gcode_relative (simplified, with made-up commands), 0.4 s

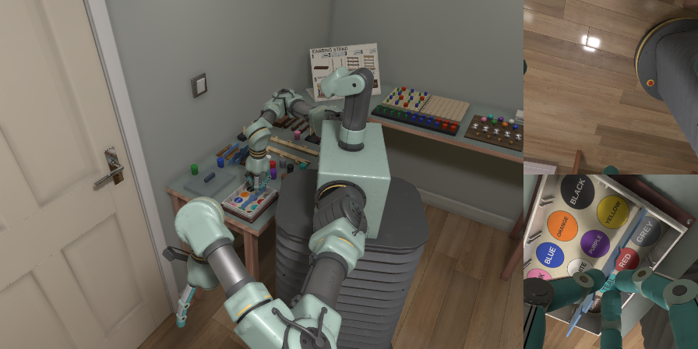R 328 -234 73, 3 1 -100, -91 42 -3, 10, tips 0 -14 146, 11 7 145, -10 7 145. L 306 402 266, 0 0 -100, 35 -94 0, 142, tips 0 82 147, 71 -41 147, -71 -41 147. Base. Camera 107 862 966, 15 -79 -60, -99 -17 -2

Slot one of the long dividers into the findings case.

T1 G91 G1 X4.7 Y27.8 Z-0.1 A-0.6 B0.8 C0.0 S12.7
T1 M100 (thumb) 0.0 -1.5 1.0
T1 M100 (index) 1.2 0.6 0.8
T2 G91 G1 X0.4 Y0.6 Z-0.4
